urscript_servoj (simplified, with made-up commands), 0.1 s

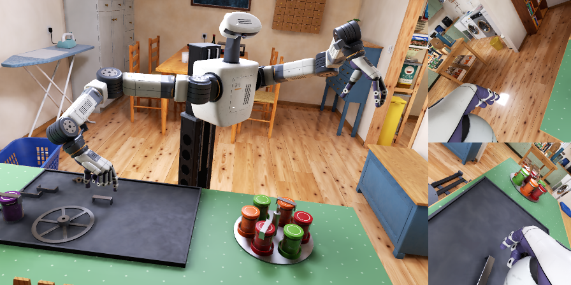R joints 86 134 -103 80 133 -80 -101, 78 -676 75, 0 0 -100, 80 59 0, 53, tips 15 0 124, 15 93 126, 6 44 74, -10 40 66, -21 40 59. L joints 110 6 -71 65 68 -98 55, 629 -19 414, 0 0 -100, -100 0 0, 96, tips 15 12 123, 21 -106 124, 4 -106 125, -13 -107 122, -28 -104 102. Torso joints 618. Base. Camera 920 -1146 684, -57 71 -42, 75 65 9
right: servoj([1.5052, 2.3469, -1.7909, 1.3882, 2.3223, -1.3928, -1.7589])
right: rq_move(114)
right: set_thumb([0.015, 0.000, 0.124])
right: set_index([0.015, 0.093, 0.126])
right: set_middle([0.006, 0.044, 0.074])
right: set_ring([-0.010, 0.040, 0.066])
right: set_little([-0.021, 0.040, 0.059])
left: servoj([1.9236, 0.1126, -1.2417, 1.1408, 1.1806, -1.7054, 0.9543])
left: rq_move(0)
left: set_thumb([0.015, 0.012, 0.123])
left: set_index([0.021, -0.106, 0.124])
left: set_middle([0.004, -0.106, 0.125])
left: set_ring([-0.013, -0.107, 0.122])
left: set_little([-0.028, -0.104, 0.102])
set_torso([0.618])
set_base([0.000, 0.000, 0.0000])

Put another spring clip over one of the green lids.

right: servoj([1.5098, 2.3462, -1.7965, 1.3865, 2.3217, -1.3909, -1.7616])
right: rq_move(115)
set_base([0.000, 0.000, 0.0002])
